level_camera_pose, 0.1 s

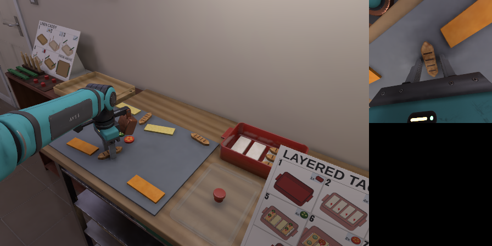R -253 598 666, 0 100 0, -63 0 78, 44. Camera 620, 2 57 82, 100 -3 0
R437650417500600500437500578044

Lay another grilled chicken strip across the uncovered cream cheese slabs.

R437650417500600500437500578023
